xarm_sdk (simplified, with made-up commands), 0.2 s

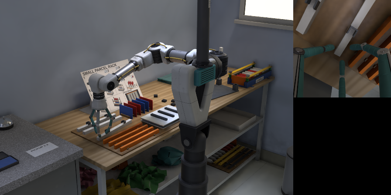R 536 92 48, -1 0 -100, -100 -9 1, 45, tips 0 -29 199, 25 15 199, -25 14 199. Base. Camera -827 1324 945, 60 -71 -36, -76 -64 0
arm.set_servo_cartesian([535.8, 92.4, 48.2, 179.6, 0.0, -84.7])
arm.set_gripper_position(218)
arm.move_thumb(0.0, -29.1, 199.4)
arm.move_index(24.8, 14.5, 199.3)
arm.move_middle(-24.9, 14.4, 199.3)
base.move(0.0, 0.0, 0.0)

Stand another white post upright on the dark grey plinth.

arm.set_servo_cartesian([535.3, 91.7, 44.5, 179.8, 0.1, -84.6])
arm.move_thumb(0.0, -28.9, 199.4)
arm.move_index(24.7, 14.6, 199.2)
arm.move_middle(-24.9, 14.7, 199.1)
base.move(0.0, -0.1, 0.0)
